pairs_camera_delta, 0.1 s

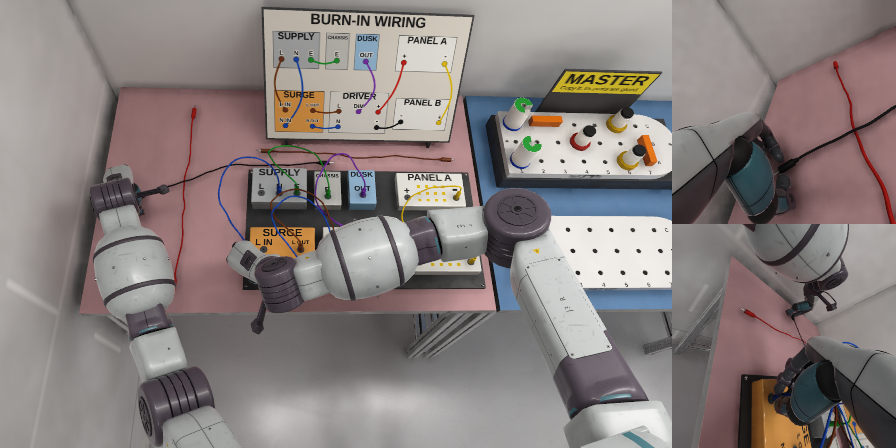R -173 95 1186, 16 12 98, -82 -54 20, 1, tips 22 46 153, 34 67 154, 9 67 154. L -520 -61 1317, -8 42 91, 49 81 -33, 10, tips 24 -37 134, 26 -80 135, 9 -54 93. Base. Camera 1201, 7 -41 -91

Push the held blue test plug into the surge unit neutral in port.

R: position x=+0 y=+2 z=+6 grip=-1 thumb thumb_x=+1 thumb_y=+18 thumb_z=-6 index index_x=-2 index_y=-8 index_z=-3 middle middle_x=-1 middle_y=-9 middle_z=-5 | L: position x=+0 y=+1 z=+1 rotation rx=-0.1 ry=+0.1 rz=+0.1 grip=-1 thumb thumb_x=+0 thumb_y=-1 thumb_z=+0 index index_x=-1 index_y=+0 index_z=+0 middle middle_x=+0 middle_y=+0 middle_z=+0
